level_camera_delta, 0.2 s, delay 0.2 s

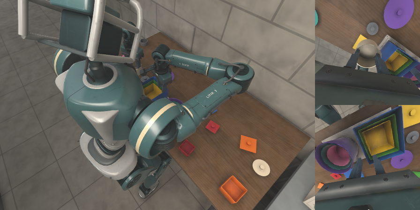R 6 659 557, 1 100 1, -50 0 87, 32. L -140 644 702, 0 100 1, 84 1 -54, 46. Base. Camera 811, -2 83 56, 100 2 0

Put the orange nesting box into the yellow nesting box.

R587508441499531500500 L577478429500512500501 B500500500
